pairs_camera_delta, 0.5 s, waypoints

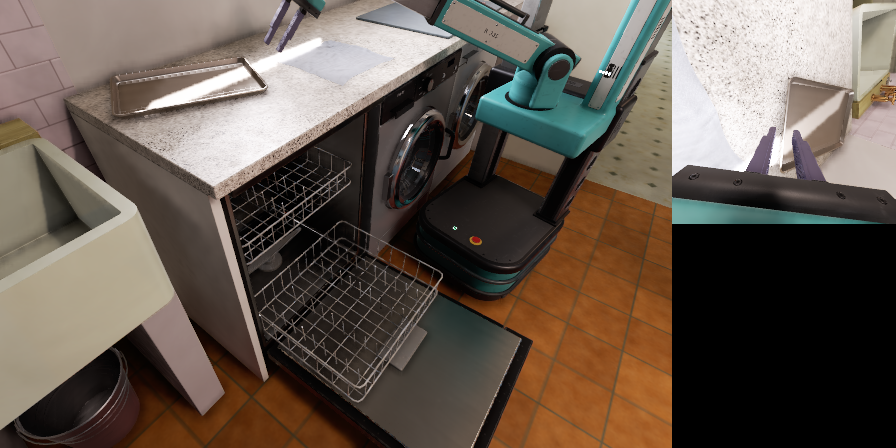R -174 -508 1039, -56 75 35, -73 -24 -64, 30. Camera 1333, 0 -73 -69

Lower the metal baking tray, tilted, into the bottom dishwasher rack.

position x=-15 y=-11 z=+16 rotation rx=+0.6 ry=-0.3 rz=+0.1
